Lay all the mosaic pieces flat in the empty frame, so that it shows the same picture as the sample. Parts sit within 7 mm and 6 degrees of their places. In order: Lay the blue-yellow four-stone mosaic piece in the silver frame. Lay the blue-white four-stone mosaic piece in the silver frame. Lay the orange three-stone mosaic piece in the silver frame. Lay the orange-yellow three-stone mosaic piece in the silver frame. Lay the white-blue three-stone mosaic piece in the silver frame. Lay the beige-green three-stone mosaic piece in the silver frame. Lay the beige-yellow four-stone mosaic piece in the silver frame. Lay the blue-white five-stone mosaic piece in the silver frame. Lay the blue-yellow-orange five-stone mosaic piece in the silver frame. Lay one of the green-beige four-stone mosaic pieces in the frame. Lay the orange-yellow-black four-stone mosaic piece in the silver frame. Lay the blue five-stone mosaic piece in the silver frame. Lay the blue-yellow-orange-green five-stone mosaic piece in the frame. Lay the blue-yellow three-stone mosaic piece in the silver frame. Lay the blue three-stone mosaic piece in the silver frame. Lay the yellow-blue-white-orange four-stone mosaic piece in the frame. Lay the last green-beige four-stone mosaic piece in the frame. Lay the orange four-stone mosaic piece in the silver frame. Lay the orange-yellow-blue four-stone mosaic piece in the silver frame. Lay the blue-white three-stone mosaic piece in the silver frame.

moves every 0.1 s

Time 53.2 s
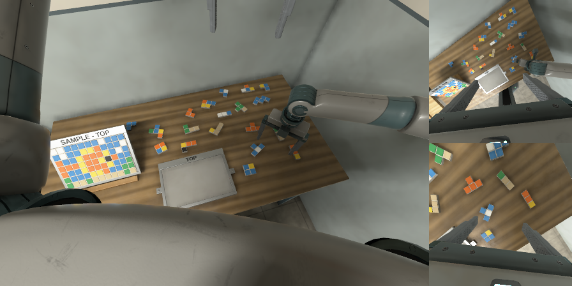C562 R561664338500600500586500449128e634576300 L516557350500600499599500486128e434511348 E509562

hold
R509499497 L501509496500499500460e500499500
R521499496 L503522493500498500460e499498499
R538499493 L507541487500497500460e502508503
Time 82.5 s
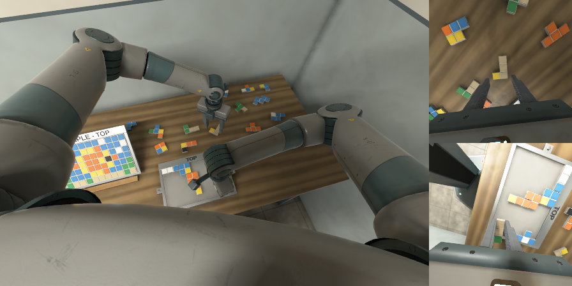C562 R503676296501600500457500590022e581603318 L498682367500600500592500460062e427572350 E509562

R485521487500515501500 L501505499500505500500
R496513495 L501500499
R500506498
hold
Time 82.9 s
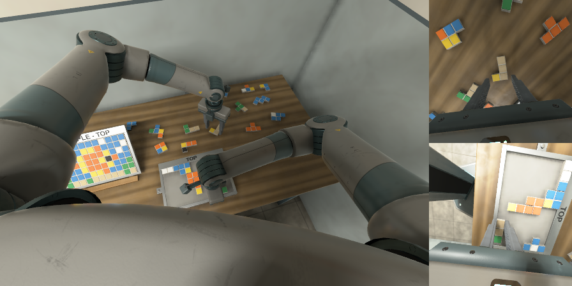C562 R497682292500600500473500596022e578608315 L498685368500600500588500453062e428573350 E509562

hold
hold
R500500500 L499502499
R500501501500499499500 L499505498500499500500
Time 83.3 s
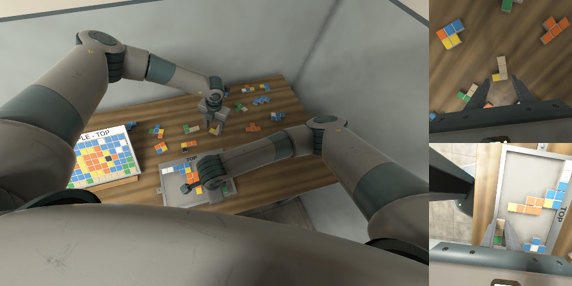C562 R497682292500600500473500596022e578609315 L499684368500600500588500453062e428573350 E509562

R500504501 L499510498
R500507501 L500512498
R501509499 L500511499
R501509498 L500507499
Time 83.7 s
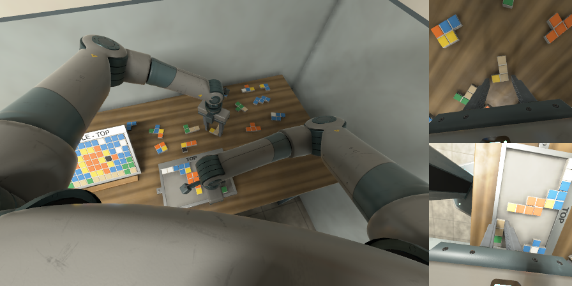C562 R497685292501600499472501596022e578609315 L498689368500600499589500454062e429575349 E509562

R501506498 L500503499
R500503498500500500510 L501501499501500500460
R500500499500500500507 L501499499501500500460
L501499499500500500460
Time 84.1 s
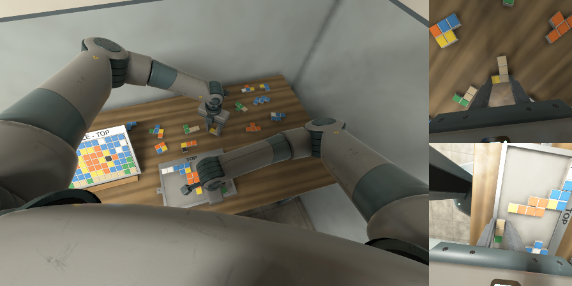C562 R497687292500600499472501596032e578610314 L498690368500600500589500454048e429576349 E509562

L500499499500500500490
L500498499500500500490
R501494499 L500494499500500500490
R501488499 L500489499
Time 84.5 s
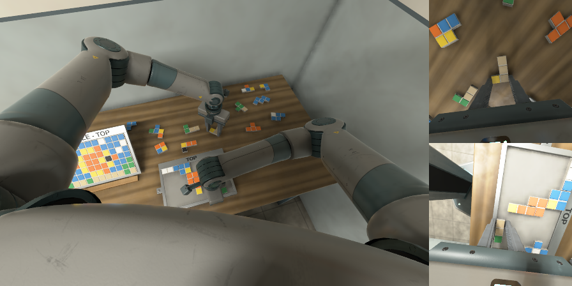C562 R497686292500600499472501596029e578610314 L498689368500600500589500454048e429576349 E509562

R503481502501501500500 L500490499
R507476507501502500533 L500494499
R521476523500503500500
R536479541500505500500
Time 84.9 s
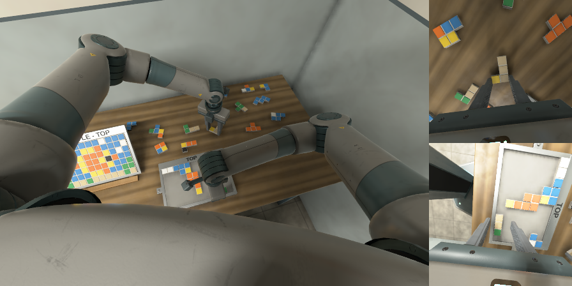C562 R499680294500600500473500596059e581606316 L498687368500600500589500454048e428574350 E509562

R548485555500506500500
R553489560500506500500
R554492562500506500500
R554494562500506500500
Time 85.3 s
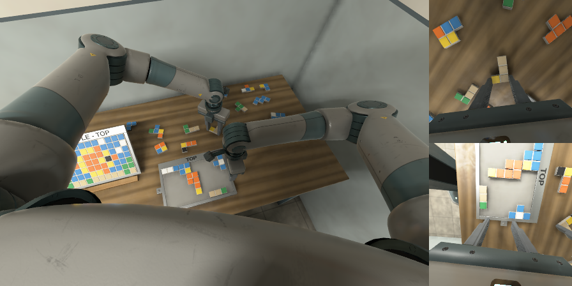C562 R517674316500600500481501598062e600594316 L498687368500600500589500454048e428574349 E509562

R554496562500506500500
R554496563501506500500 L500497498
R554497563501507500500e530476492 L500488498501502500500e500490503
R555497563501507500500 L499477494501506500500
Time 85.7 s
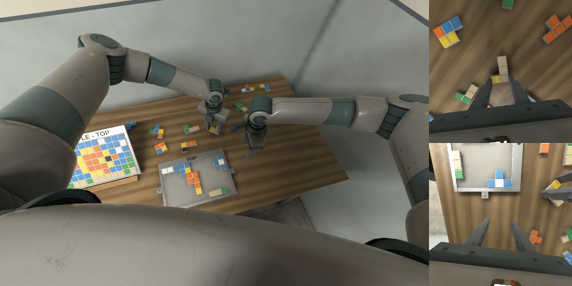C562 R536673339500600499489501599062e614585313 L498686367500600500589500454048e428573350 E509562

R555497563501506500500 L493470477500511500500
R554498562501506500500 L487470455499516500500
R554498562501506500500 L482477437499519500500
R553499562501506499500 L480485427499520500500
